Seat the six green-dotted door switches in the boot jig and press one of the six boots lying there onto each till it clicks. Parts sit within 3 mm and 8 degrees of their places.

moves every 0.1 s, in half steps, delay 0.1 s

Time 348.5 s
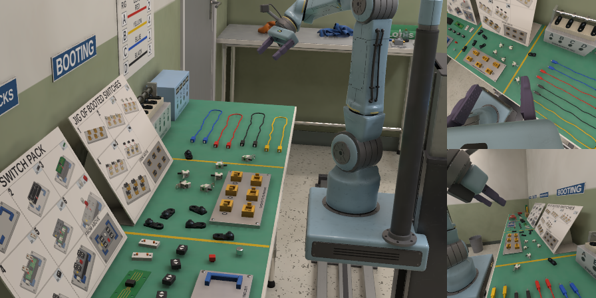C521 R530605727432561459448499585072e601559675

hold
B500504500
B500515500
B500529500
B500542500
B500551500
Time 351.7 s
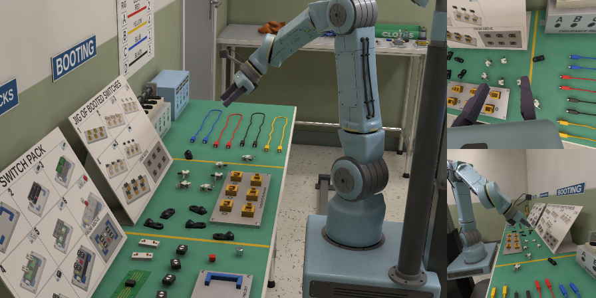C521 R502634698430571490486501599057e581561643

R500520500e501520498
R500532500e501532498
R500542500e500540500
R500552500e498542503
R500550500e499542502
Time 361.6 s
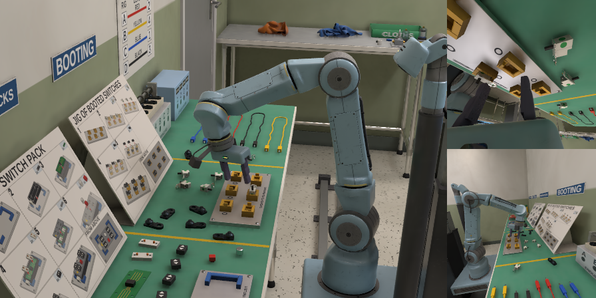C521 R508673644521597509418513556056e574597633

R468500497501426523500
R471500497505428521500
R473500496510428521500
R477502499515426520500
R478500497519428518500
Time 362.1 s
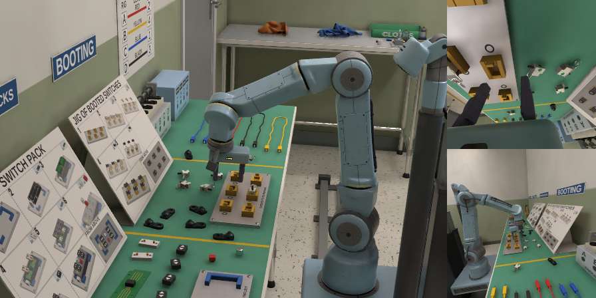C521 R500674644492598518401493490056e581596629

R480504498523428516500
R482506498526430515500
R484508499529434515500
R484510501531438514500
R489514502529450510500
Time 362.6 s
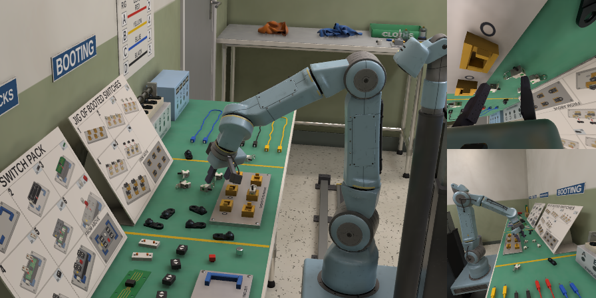C521 R494675643463589525430492429056e588595626

R493516503523464506500
R497512501514480505500
hold
hold
hold
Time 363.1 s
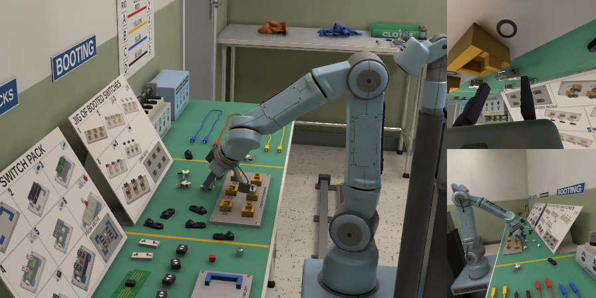C521 R493678644453584528449500414056e589595626

R498508503
R496516502
R496520502
R499518502
R499512502
hold
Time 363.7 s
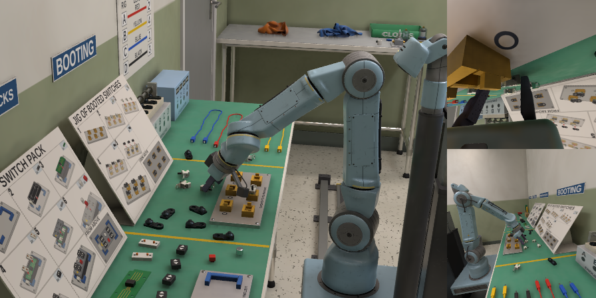C521 R492682644453584528449500414056e586595627

R500502500
R500500500500500500460
R500500500500500500460
R500500500500500500460
R500500500500500500460
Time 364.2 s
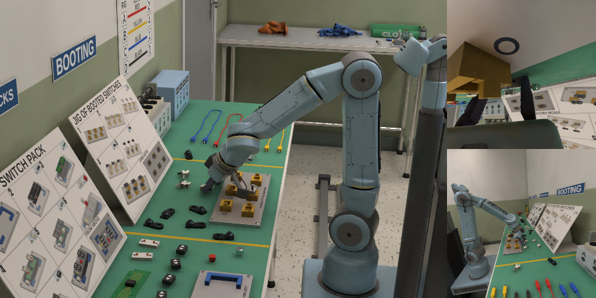C521 R492682644453584528449500414048e586595627

R500500500500500500490
R500500500500498500490
R500500500500498500490
hold
hold
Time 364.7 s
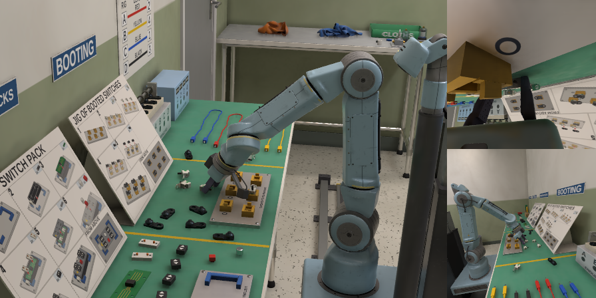C521 R492682644453584528450500414043e586595627

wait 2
R509482504499500487500
R520466506497498476500
R530466506493494464500
R538474509491490453500
R544480511489490446500
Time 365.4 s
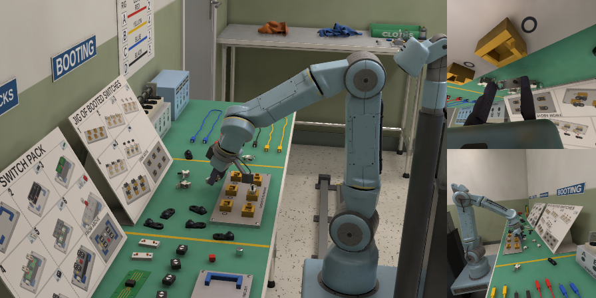C521 R497676646471593524453507412043e588595627

R550482512485488441500
R553484515481488439500
R553484515481488436500
R556486514479488435500
R557486515478488434500
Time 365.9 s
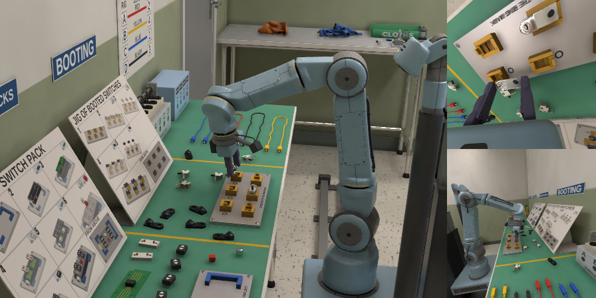C521 R511671649523597508469515406043e579596631

R558484518475488434500e443514541
R554490517474488436500
R552496516475490441500
R539510510480494455500
R528522509485496468500
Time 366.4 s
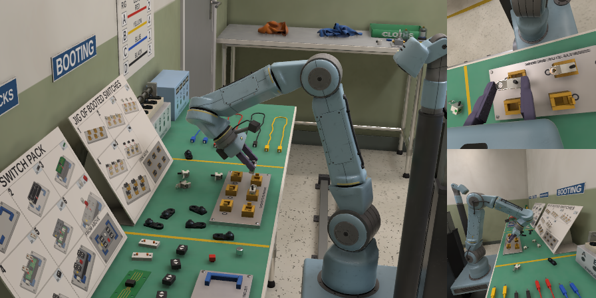C521 R526669653571570492485504401043e565599640

R513518506492498483500
R503506502
hold
hold
R500502500
R497506498
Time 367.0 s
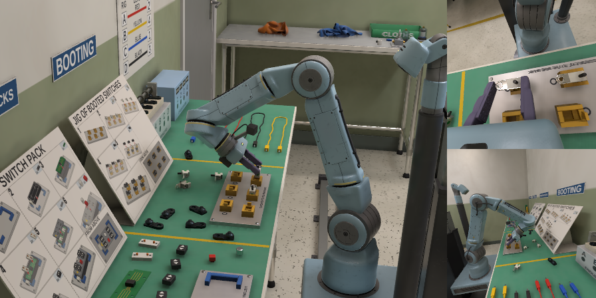C521 R529672654578562490486501401043e560601644

R497510498
R497512498
R498510499
R500510500
R500510500
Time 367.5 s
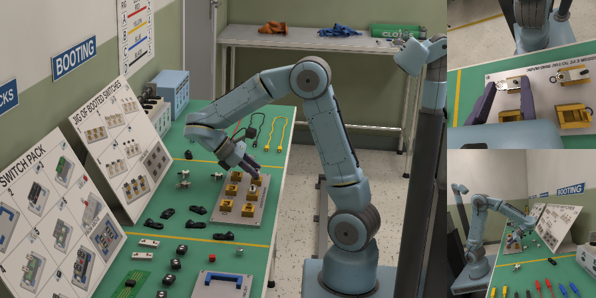C521 R528674653578562490486501401043e559602644

R500510500
R500508500
hold
hold
R500500500
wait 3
R500500500500500500513
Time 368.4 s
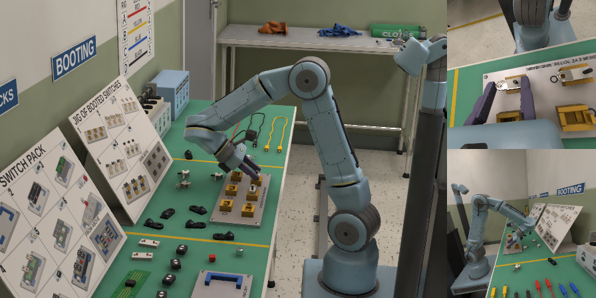C521 R528676653578562490486501401043e558602644

hold
hold
hold
R500498500
R499490494
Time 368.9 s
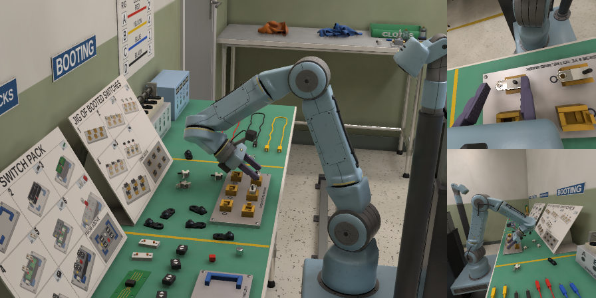C521 R528676653578562489486501401056e558602644

R493482493
R473482501499496502500
R450488512498490506500
R430500520499486509500
R421508523500484510500
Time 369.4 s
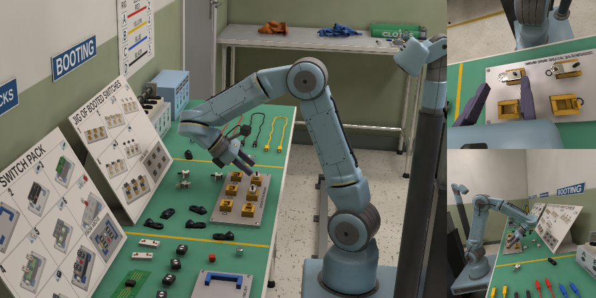C521 R522672653577564492489500401056e556603645

R418514524500484510500
R429514519500486510500
R448520515500490507500
R466520511501494506500
R481514506501496503500
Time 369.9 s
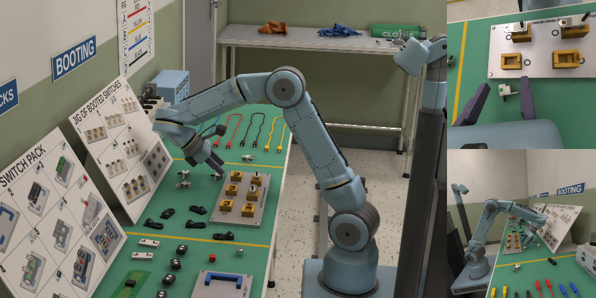C521 R503676659572570502502500400056e543610649

R494504501
hold
hold
R497510501
R495520504
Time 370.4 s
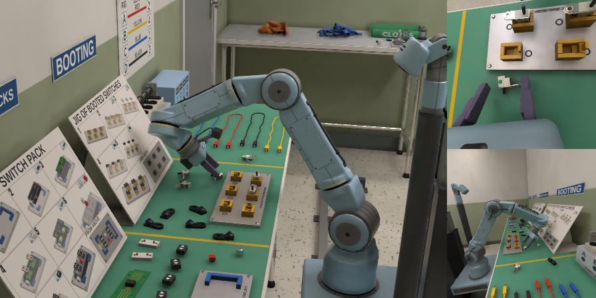C521 R501678660571571503504500400056e541612649

R495522504
R497518501
R498514499
R500508500
hold
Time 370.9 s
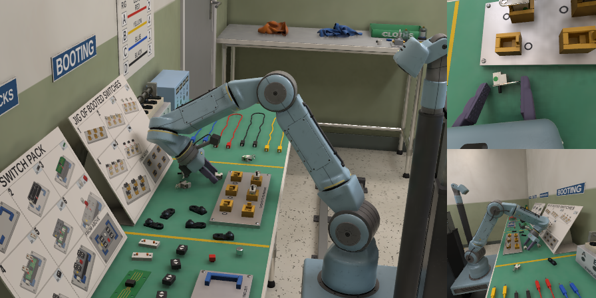C521 R500682660571571503504500400056e539613650

hold
R500500500500500500460
R500500500500500500460
R500500500500500500460
R500500500500500500460
R500500500500500500490
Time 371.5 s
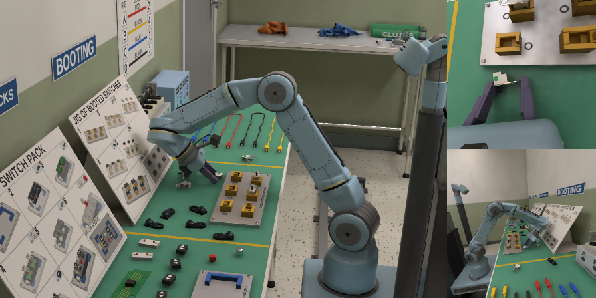C521 R500683660571571503504500400044e539613650

R500500500500500500490
R500500500500500500490
hold
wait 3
R504480498501502513500
R509462497502502528500
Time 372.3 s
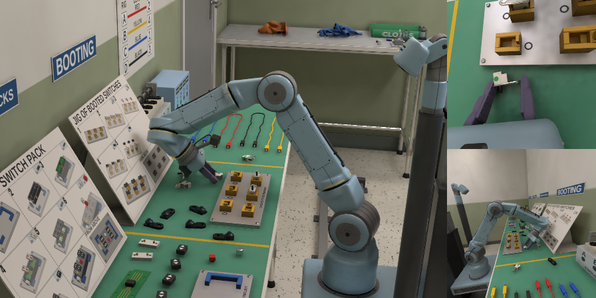C521 R500683660571571503504500400043e539613650

R516460494504504547500e592448486
R516472494506506558500
R519474494506506565500
R518480491505506564500
R519482494504506566500
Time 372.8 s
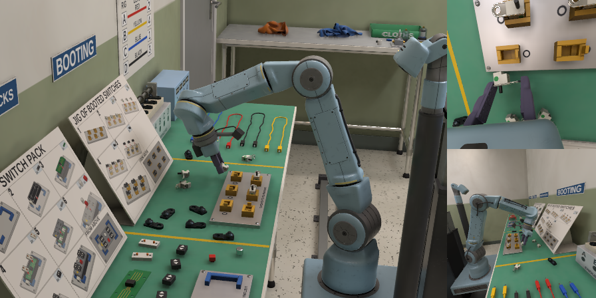C521 R504674659534594505499505400043e563600643

R518482495502508567500
R519482494502508567500
R521484495502506567500
R521488495502506564500
R517492497501506559500
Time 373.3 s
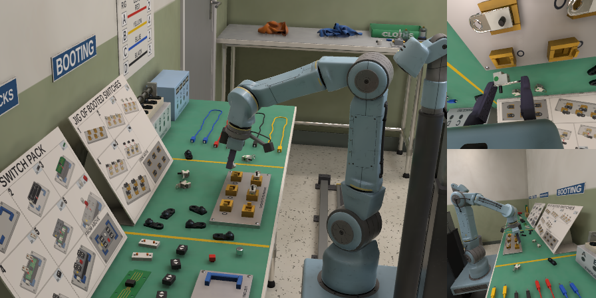C521 R509669657474596507490504401043e595595622

R514498497498504552500
R514512497498502542500
R510522500500502529500
R504518501500502514500
R503506499
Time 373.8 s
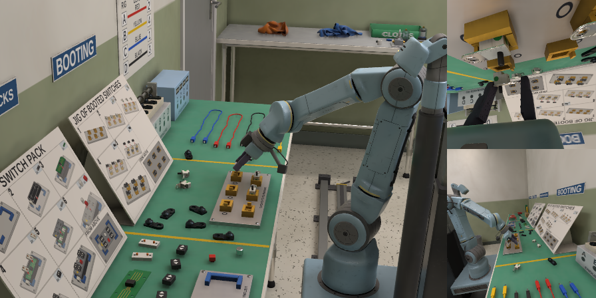C521 R513671656436576508485499401043e612597616

hold
R500500500500500500500
hold
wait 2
R497504498
R495508497
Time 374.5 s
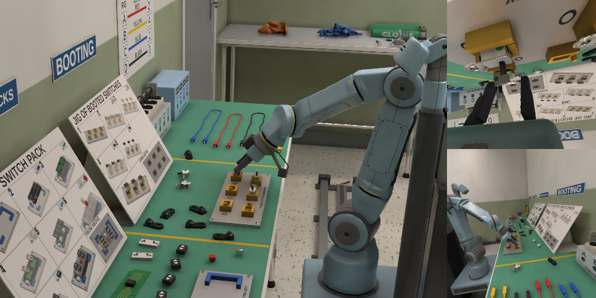C521 R513672656434575509485498401043e613597617

R496508499
R500510500
R500510500
R500510500
R499510502e491498499
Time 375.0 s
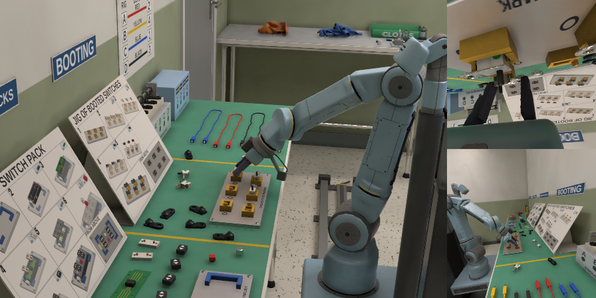C521 R512674655434575509485498401043e611597619

R500508500e492498497
hold
hold
R500500500500500500500
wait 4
R500500500500500500513
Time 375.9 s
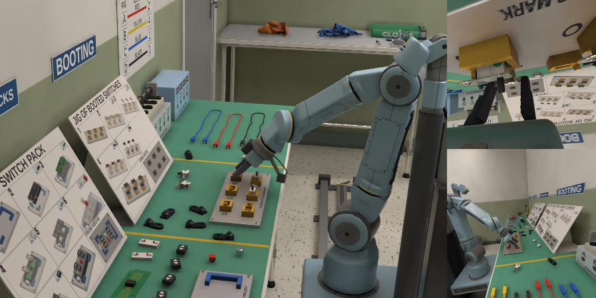C521 R512675655434575509485498401043e610597619

hold
hold
hold
R498496499
R499486494
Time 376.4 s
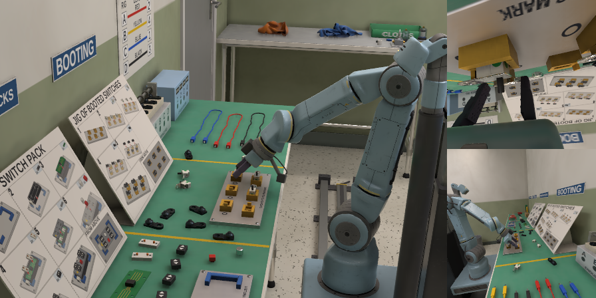C521 R512675655434575509485498401056e610597619

R499478497494508498500
R499474509483524500500
R497476525471540504500
R498482535462552506500
R498486542458560508500
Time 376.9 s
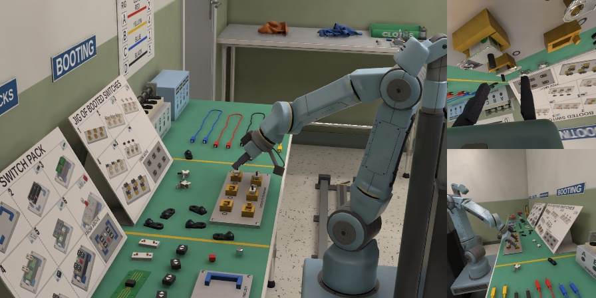C521 R512669658435575511464482408056e610597614

R501490544457562509500
R503492546457562509500
R503496546459562511500
R503496548458562512500
R507496551457562514500
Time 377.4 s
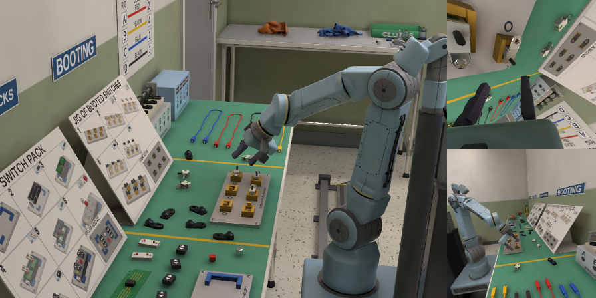C521 R513667671437575519426448457056e603597611

R509498550458562515500
R511500551460562516500
R514502551459562518500
R515502549459562518500
R515504549459562518500
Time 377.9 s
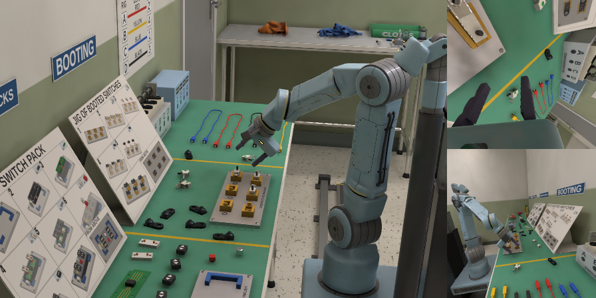C521 R516667685438575526430433526056e597596613

R518506549459562521500
R520506548461560522500
R522506546460560523500
R521508544461560524500
R523510540461562524500
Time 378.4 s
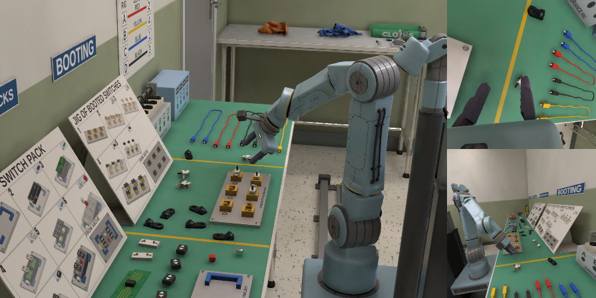C521 R521668698440573532475445580056e592595618

R523514540460562526500
R523514537462560527500
R522516535464558528500
R522518532465556527500
R518522527469548525500
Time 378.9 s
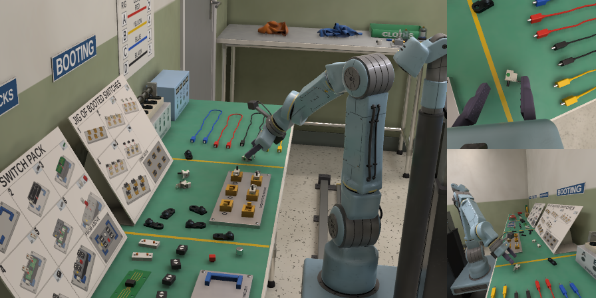C521 R527672708442572539536479591056e590595624

R515526520476540520500
R511522512484526513500
R504510505493512507500
hold
R500500500
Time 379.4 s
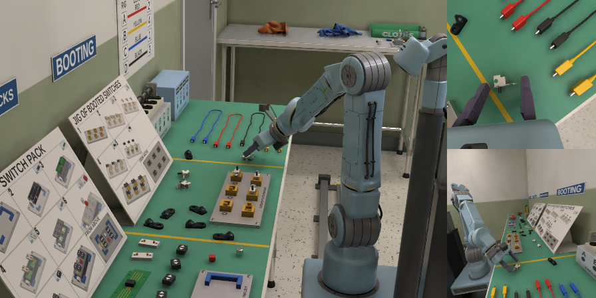C521 R530677712443570543560500580056e589595629

hold
R498504499
R493514493
R492520490
R496520492500498500500
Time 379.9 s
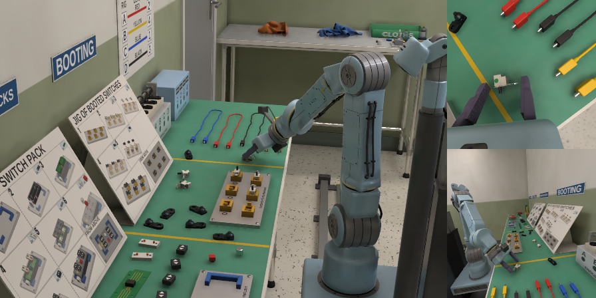C521 R529679711443570543560500580056e589595630

R499516494
R499510497
R498504499
hold
hold
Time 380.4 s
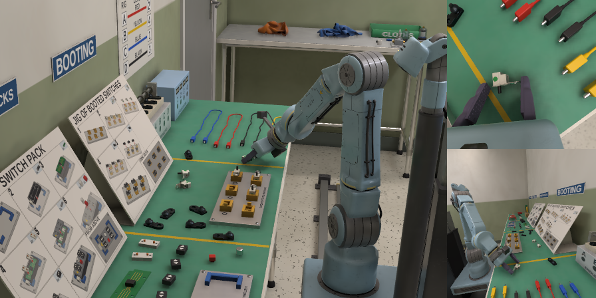C521 R529682710443570542560500580056e589595632

hold
R500500500500500500460
R500500500500500500460
R500500500500500500460
R500500500500500500460
R500500500500500500490
R500500500500500500490
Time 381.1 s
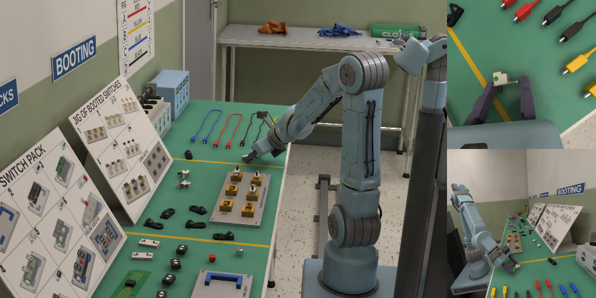C521 R529682710443570542560500580043e589595631

R500500500500500500490
hold
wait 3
R496474495505492496500
R492448487512482489500
R488440472522466481500
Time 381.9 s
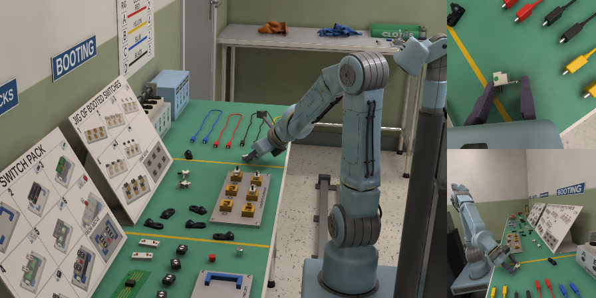C521 R528680710443570542558498582043e589595630

R483448461531452475500e505502443
R478458454535444473500e505504447
R477466453536442472500
R476474450535442473500
R476478447537442474500
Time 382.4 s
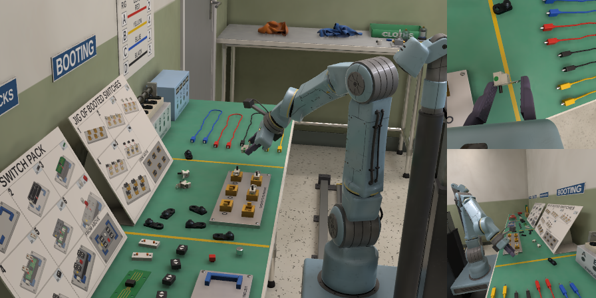C521 R524667699441572537514464592043e591596615

R479482446537442477500
R480484445537442477500
R479486442537442477500
R477488441539442478500
R482490442538442480500
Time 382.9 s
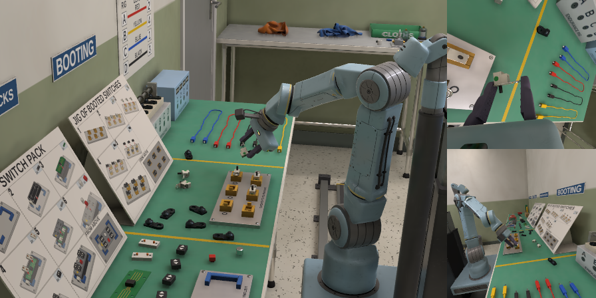C521 R517662684440574530456438565043e597597607

R483492440539440483500
R484494438539440483500
R487494438539442483500
R488494436539442486500e528506488
R490496437539440486500
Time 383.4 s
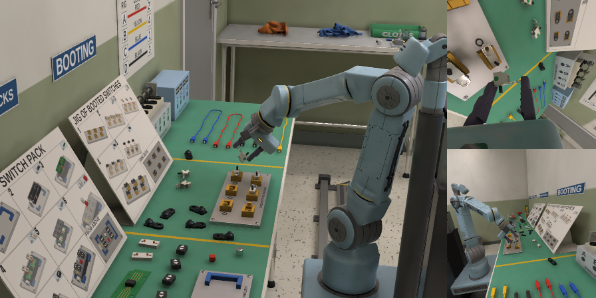C521 R513660667438575523424435505043e605599604

R491500438541440487500
R493500439540440488500
R496502439540442488500
R496506439541442489500
R497510440542440492500
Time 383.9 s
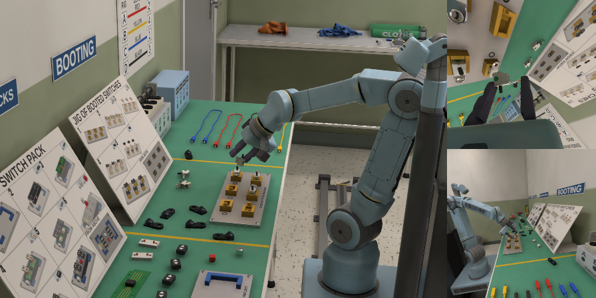C521 R510659650436575516433456441043e613600604

R498516443542440492500
R502526448539444493500
R502534455535448495500
R501544467527462496500
R501546481516478499500
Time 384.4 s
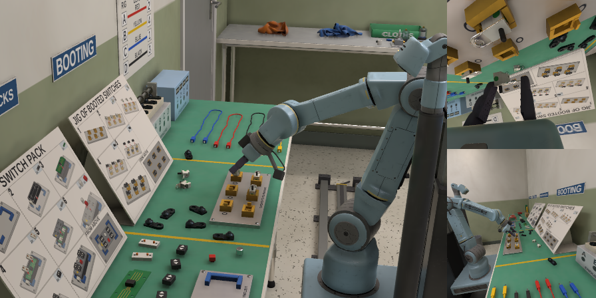C521 R510665635435575509475490404043e619600610

R501530491508490498500
R501510498503496499500
hold
R500500500
hold
